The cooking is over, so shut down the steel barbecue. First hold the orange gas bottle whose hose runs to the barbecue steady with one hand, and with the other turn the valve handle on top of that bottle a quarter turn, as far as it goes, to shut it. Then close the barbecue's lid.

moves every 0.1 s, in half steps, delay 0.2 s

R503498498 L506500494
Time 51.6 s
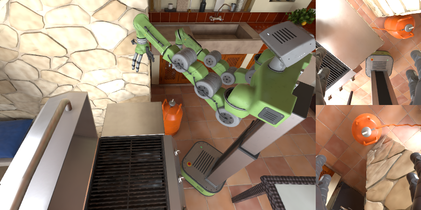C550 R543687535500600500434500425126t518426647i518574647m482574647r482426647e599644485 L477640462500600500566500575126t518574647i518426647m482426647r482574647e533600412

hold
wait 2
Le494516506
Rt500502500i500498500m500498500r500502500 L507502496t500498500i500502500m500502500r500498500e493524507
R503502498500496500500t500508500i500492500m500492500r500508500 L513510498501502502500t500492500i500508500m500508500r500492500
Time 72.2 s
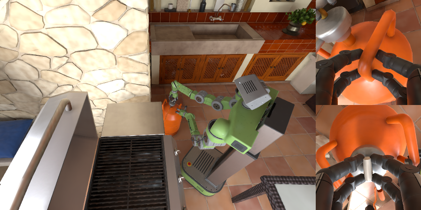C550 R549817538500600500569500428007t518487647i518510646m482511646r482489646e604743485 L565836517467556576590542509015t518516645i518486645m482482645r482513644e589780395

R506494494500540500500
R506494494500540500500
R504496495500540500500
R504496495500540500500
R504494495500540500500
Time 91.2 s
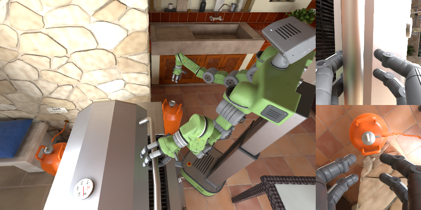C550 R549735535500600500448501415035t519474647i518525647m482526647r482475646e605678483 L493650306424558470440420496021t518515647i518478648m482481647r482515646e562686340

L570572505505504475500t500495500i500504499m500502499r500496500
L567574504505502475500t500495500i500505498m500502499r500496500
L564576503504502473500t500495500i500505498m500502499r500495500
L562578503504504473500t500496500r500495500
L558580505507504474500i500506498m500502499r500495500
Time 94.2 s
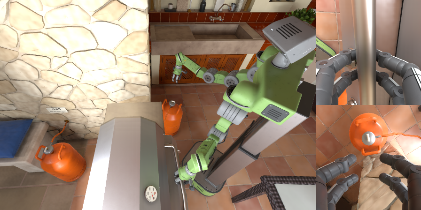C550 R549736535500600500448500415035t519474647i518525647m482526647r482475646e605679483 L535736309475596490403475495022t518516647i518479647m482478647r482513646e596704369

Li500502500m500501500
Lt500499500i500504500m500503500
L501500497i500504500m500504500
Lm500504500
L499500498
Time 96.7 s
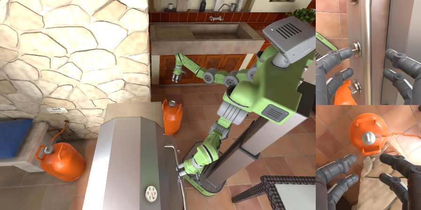C550 R549736535500600500448500415035t519474647i518525647m482526647r482475646e605679483 L539714311476597490403475494050t518533647i518467647m482467647r482533647e595693369

hold
hold
hold
hold
hold
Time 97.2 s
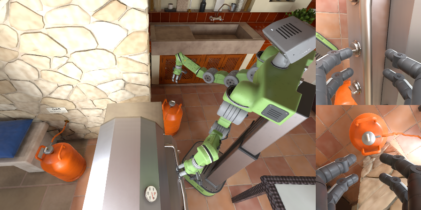C550 R549736535500600500448500415035t519474647i518525647m482526647r482475646e605679483 L539714311476597490403475494050t518533647i518467647m482467647r482533647e595693369

hold
hold
hold
hold
hold
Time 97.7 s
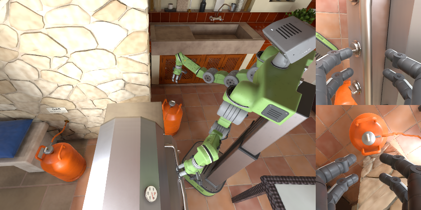C550 R549736535500600500448500415035t519474647i518525647m482526647r482475646e605679483 L539714311476597490403475494050t518533647i518467647m482467647r482533647e595693369

hold
hold
hold
hold
hold
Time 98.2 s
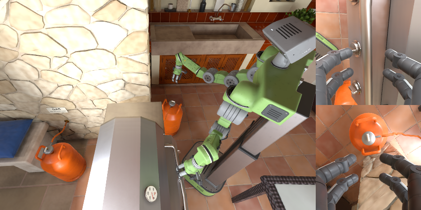C550 R549736535500600500448500415035t519474647i518525647m482526647r482475646e605679483 L539714311476597490403475494050t518533647i518467647m482467647r482533647e595693369

done
